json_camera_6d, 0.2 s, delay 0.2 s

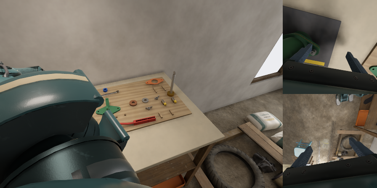R 489 275 -36, 0 76 64, -58 -52 62, 110. L -487 67 757, -1 77 64, 93 -22 29, 102. Base. Head 54 40. Camera 615, 0 -76 -64
{"right": {"position": [0.489, 0.275, -0.036], "rotation": [-0.812, 0.376, -0.446, -0.583, -0.524, 0.621], "gripper": 0.110}, "left": {"position": [-0.487, 0.067, 0.757], "rotation": [-0.362, -0.599, 0.714, 0.932, -0.220, 0.287], "gripper": 0.102}, "base": [0.000, 0.000, 0.000], "head": [0.949, 0.700]}

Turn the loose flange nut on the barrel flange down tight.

{"right": {"position": [0.490, 0.275, -0.036], "rotation": [-0.812, 0.375, -0.447, -0.583, -0.524, 0.621], "gripper": 0.110}, "left": {"position": [-0.464, 0.073, 0.748], "rotation": [-0.361, -0.598, 0.715, 0.933, -0.230, 0.279], "gripper": 0.100}, "base": [0.000, 0.000, -0.001], "head": [0.947, 0.700]}
